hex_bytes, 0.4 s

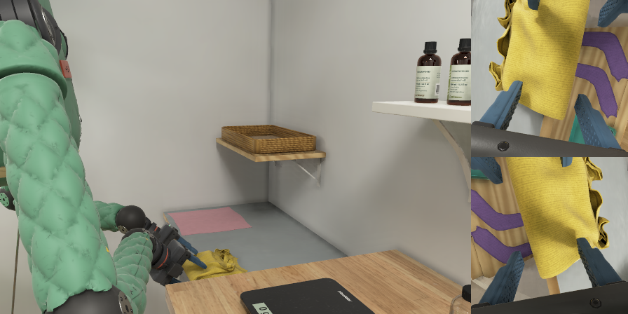R -117 547 1100, 62 63 47, 61 -76 21, 66. L -149 547 1197, 78 63 1, -61 76 -21, 65. Base. Camera 1360, 0 18 98, 100 0 0

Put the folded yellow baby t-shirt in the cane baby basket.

80184580280380180278E7FA7C87FB8008008007A6800800800
